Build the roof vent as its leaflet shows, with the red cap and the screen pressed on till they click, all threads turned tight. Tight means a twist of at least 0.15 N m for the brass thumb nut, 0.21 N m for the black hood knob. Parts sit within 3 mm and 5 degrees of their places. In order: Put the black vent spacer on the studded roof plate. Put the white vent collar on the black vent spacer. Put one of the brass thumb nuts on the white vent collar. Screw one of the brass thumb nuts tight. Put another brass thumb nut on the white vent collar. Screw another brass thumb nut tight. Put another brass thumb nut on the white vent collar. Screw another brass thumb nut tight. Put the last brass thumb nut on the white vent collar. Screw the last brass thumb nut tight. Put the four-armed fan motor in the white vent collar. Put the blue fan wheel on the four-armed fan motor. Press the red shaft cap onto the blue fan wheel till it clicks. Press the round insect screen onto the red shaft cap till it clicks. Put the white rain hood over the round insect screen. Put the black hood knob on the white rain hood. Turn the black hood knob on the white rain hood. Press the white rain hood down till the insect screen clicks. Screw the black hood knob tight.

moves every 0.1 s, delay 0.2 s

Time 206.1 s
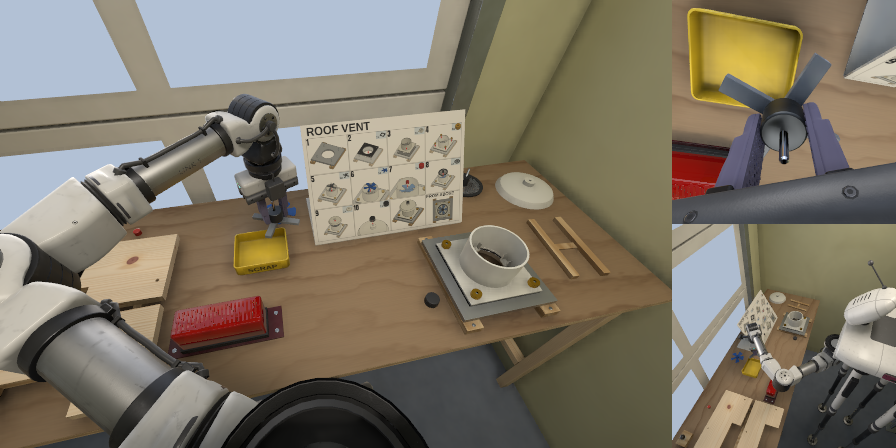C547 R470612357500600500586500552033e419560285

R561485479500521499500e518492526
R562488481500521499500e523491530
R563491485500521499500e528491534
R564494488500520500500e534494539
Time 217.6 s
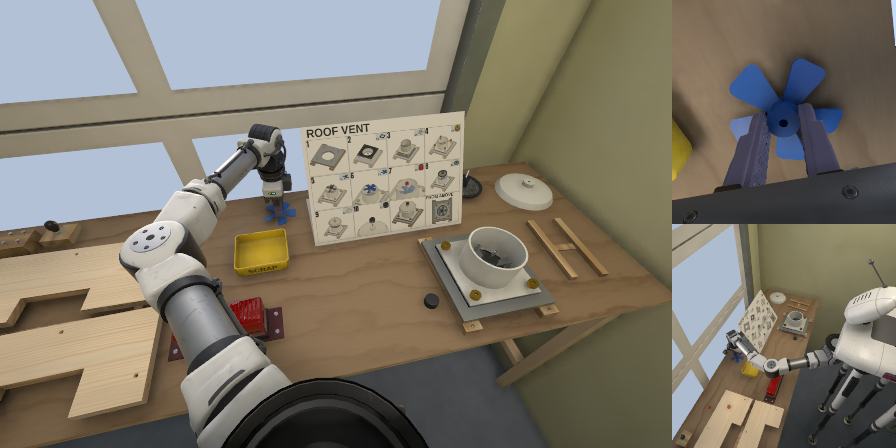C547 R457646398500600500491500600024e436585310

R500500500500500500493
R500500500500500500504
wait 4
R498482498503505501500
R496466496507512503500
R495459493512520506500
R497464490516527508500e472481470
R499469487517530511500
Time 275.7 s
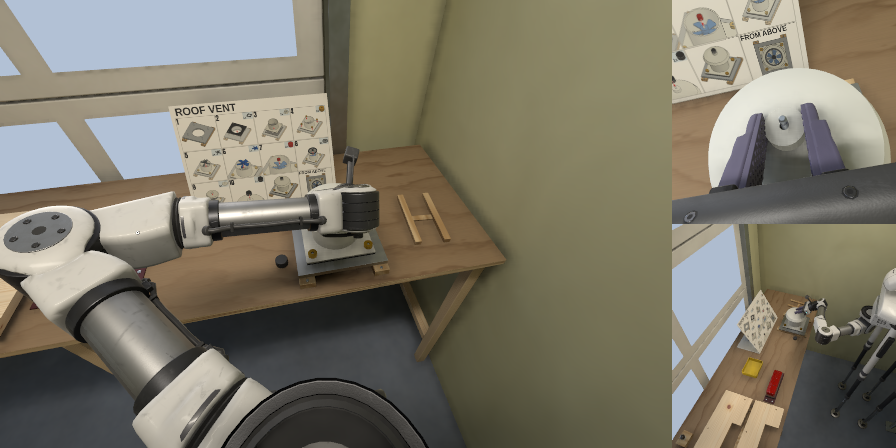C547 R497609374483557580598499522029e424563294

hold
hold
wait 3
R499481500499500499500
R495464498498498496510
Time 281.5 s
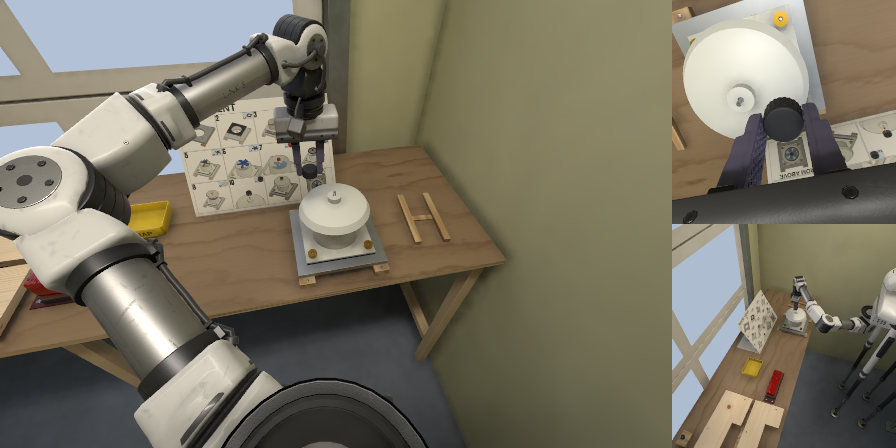C547 R491590373499600500406499465031e437547304

R503518502500494499500e499508502
R501509500
hold
hold
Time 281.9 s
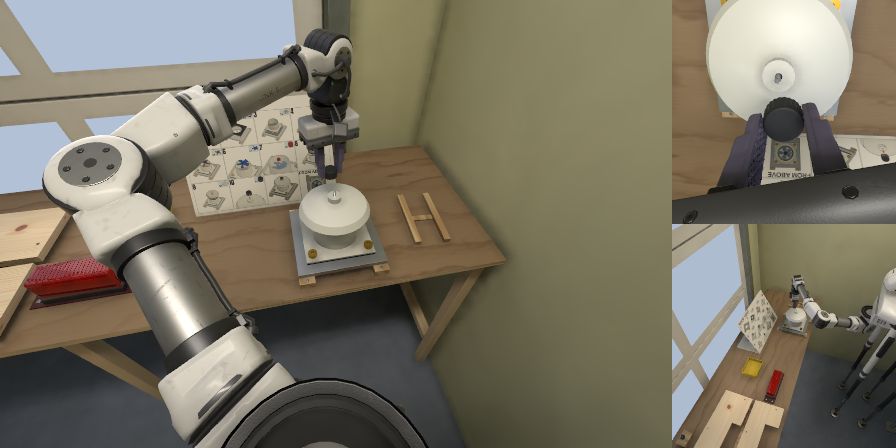C547 R495596376500600500412500453031e439550307

hold
R504505493
R507510487
R506513488
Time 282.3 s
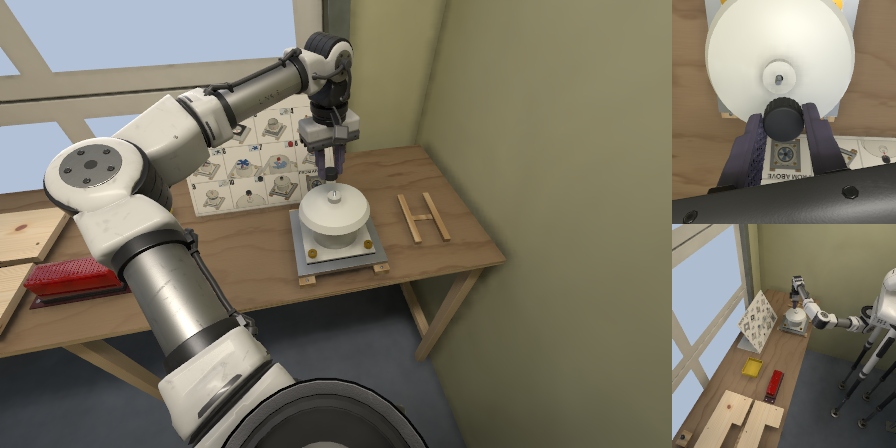C547 R495597375500600500411500453031e438550307

R503513494
R501508498
hold
hold
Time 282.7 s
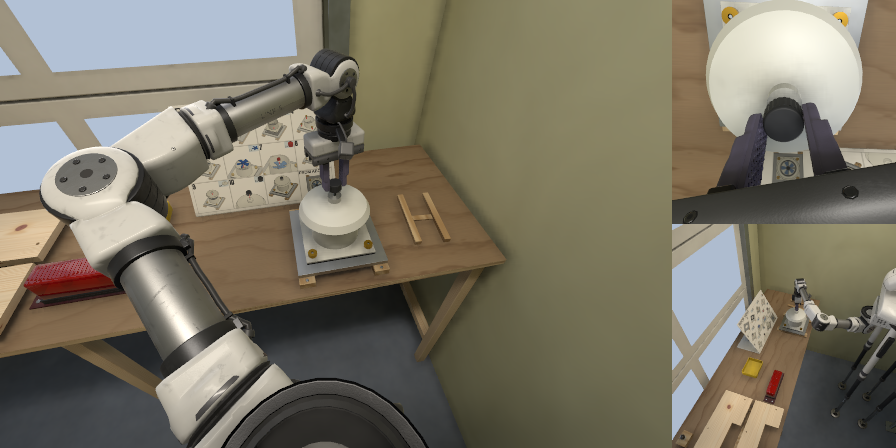C547 R497602372500600500411500453031e437553306

R500500500
R501502500
R501503500
R500504500
R500504500
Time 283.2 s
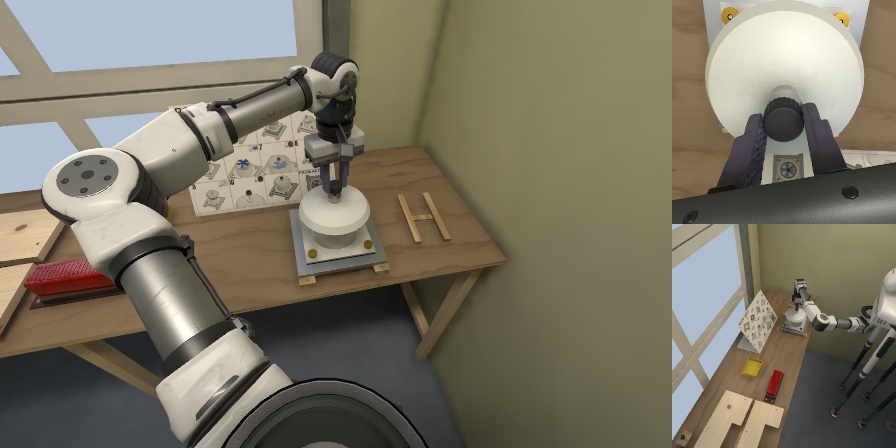C547 R497603372500600500411500453031e437553306

R500504500
R500504500
R500503500
R500503500
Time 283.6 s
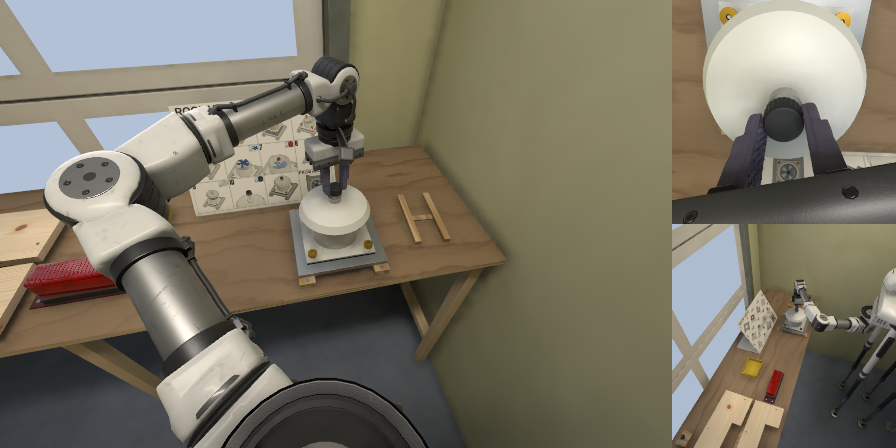C547 R497604372500600500411500454031e436554306

R501503500
R501503500
R501504500
R500500500
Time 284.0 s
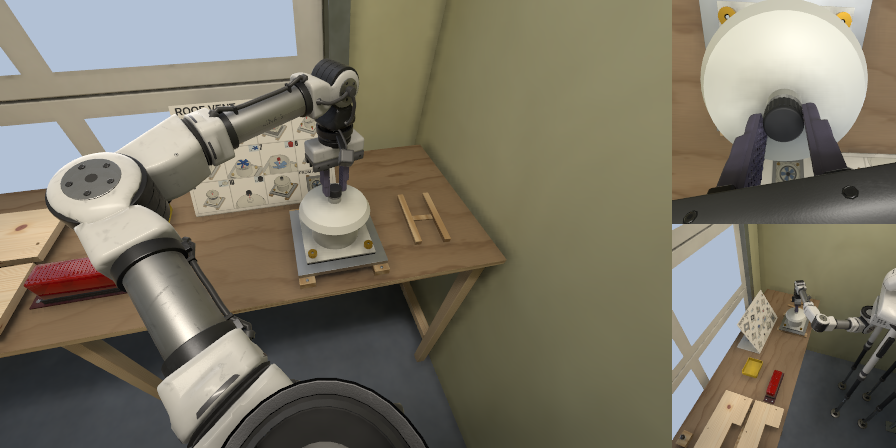C547 R497605372500600500411500453031e436554307

hold
hold
R501500500
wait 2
R501500500501523500504
R501500500501547500500e498509501
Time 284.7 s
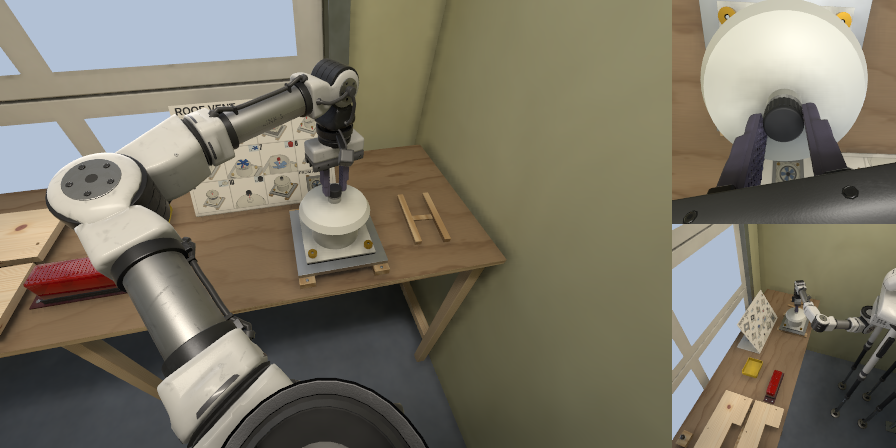C547 R497605372499600500411499453031e436554306

R501500500500557500500
R501500499500558500500e498510501
R501500499500558499500
R501500499500558500500e499508501
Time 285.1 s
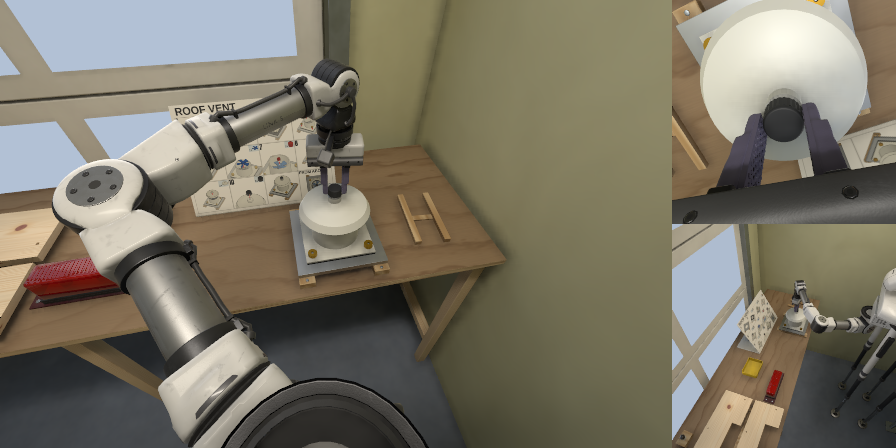C547 R497605372499600500401499515031e436559307

R500500500500558500500
R500500500500558500500e499508501
R500500500501558500500
R500500500500558500500e500506501
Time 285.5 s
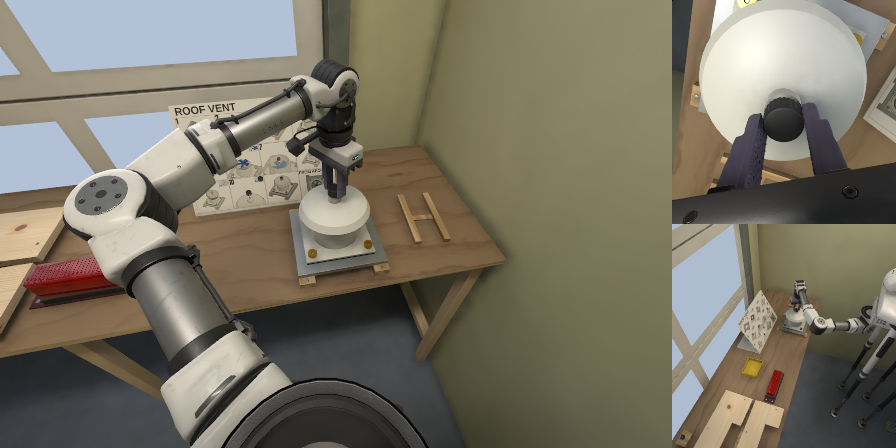C547 R497605372500600500446500584031e435562308

R500500500501558500500
R500500500501558500500e500506501
R500500501501558500500e500499500
R500500501501558500500e500492499
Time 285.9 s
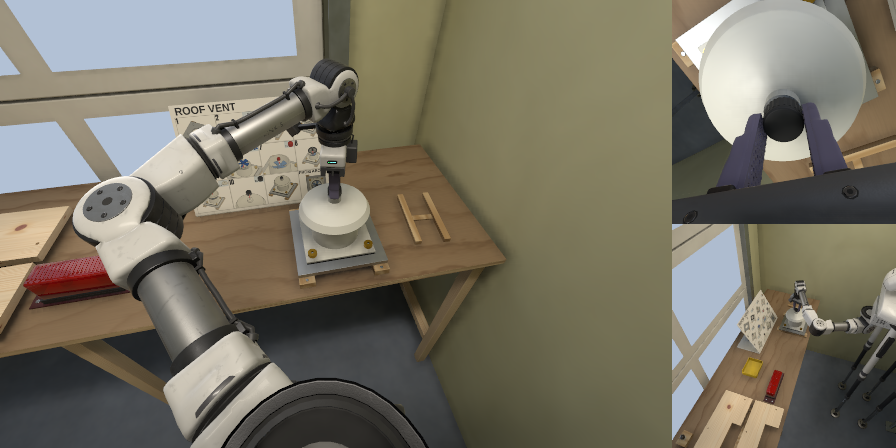C547 R497605372501600500527499596031e435565309

R500501501501558500500e500494499
R500501501501557500500
R500501501501557500500e501506502
R500501501501558500508
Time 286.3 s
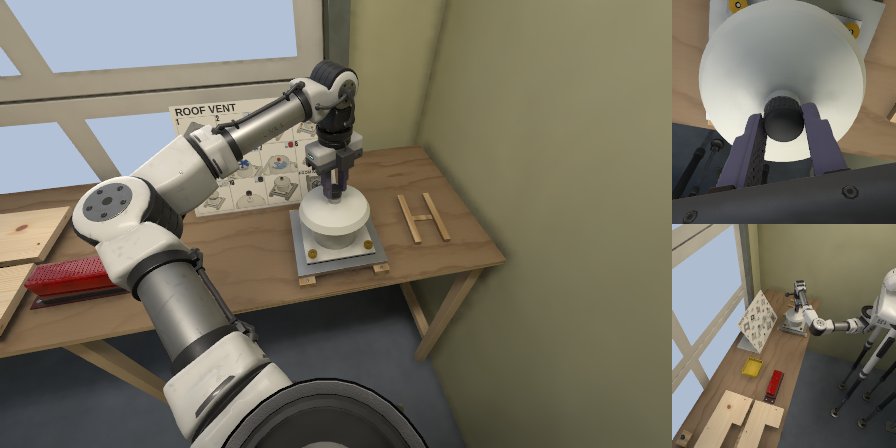C547 R497605372500600500590500543031e436564309

R501501501501558500500e501506502
R501501502500551500510
R501501501500512499509e500500500
R500500500500469499500
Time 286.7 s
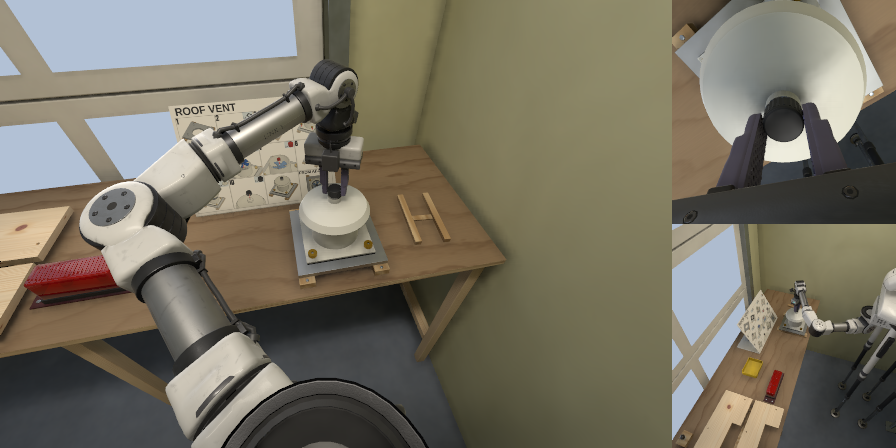C547 R497605372500600500593500462038e436567309

R500499500500448500500e499493498
R501500500500444500500
R500500500500443500500e499493498
R500500500500443500500
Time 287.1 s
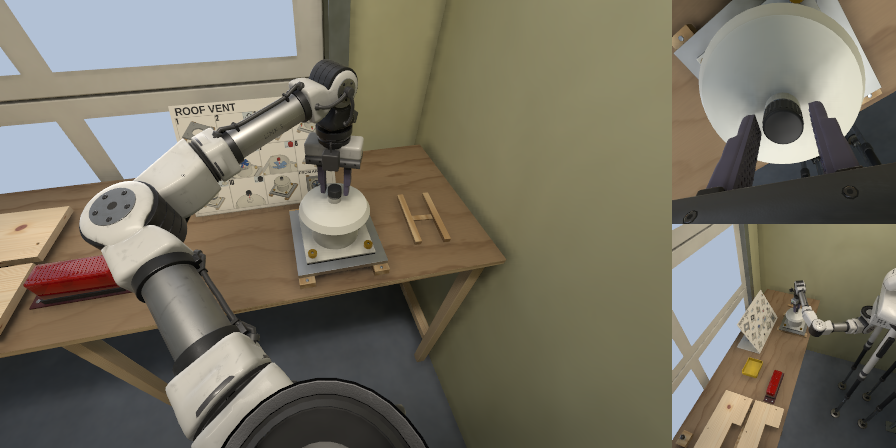C547 R498605372501600500600499503040e436565309

R500499500500443500500e500491498
R500500500500444500500
R500500500500444500500e500491498
R500500500499443500500
